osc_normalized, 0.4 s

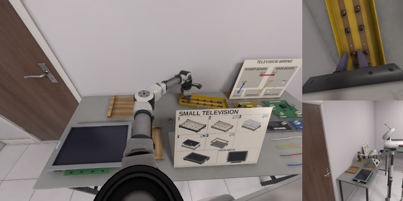R 777 -464 22, -3 -37 -93, -89 43 -14, 28. Base. Camera 248 -20 629, 68 -18 -72, -25 -97 0

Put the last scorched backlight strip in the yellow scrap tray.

[-0.018, 0.063, 0.321, 0.002, -0.002, -0.015, 0.50, 0.000, 0.000, 0.000]
